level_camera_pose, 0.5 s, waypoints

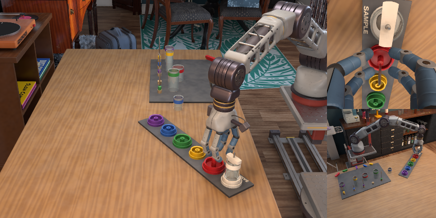R 171 696 1007, 0 100 0, -75 0 -67, 24, tips 18 -20 147, 18 19 147, -18 19 147, -18 -20 147. Base. Camera 772, 1 48 88, 100 -1 0
R543674502500600500425500433024t500500500i500500500m500500500r500500500 B500500500

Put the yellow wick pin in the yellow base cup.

R542662508498600500425499433027t500499500i500502500m500503500r500498500 B500501500
